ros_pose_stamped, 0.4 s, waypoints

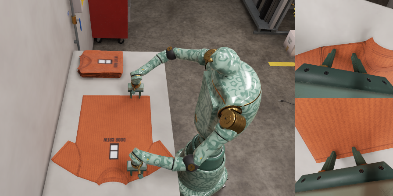R 524 -319 23, 1 0 -100, 100 -1 1, 50. L 527 292 15, 0 -1 -100, 100 -1 0, 50. Base. Camera 576 1066 1563, -7 -66 -75, -100 4 5
right_pose: {position: {x: 0.5240, y: -0.3192, z: 0.0230}, orientation: {x: 0.712, y: 0.702, z: 0.003, w: 0.002}}
right_gripper: {position: 0.0501}
left_pose: {position: {x: 0.5273, y: 0.2919, z: 0.0154}, orientation: {x: 0.710, y: 0.704, z: -0.004, w: 0.001}}
left_gripper: {position: 0.0495}
base: {forward: 0.0000, left: 0.0000, turn_left: 0.000}

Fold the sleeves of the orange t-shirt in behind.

right_pose: {position: {x: 0.5242, y: -0.3195, z: 0.0177}, orientation: {x: 0.712, y: 0.702, z: 0.003, w: 0.002}}
left_pose: {position: {x: 0.5269, y: 0.2917, z: 0.0111}, orientation: {x: 0.710, y: 0.704, z: -0.004, w: 0.001}}
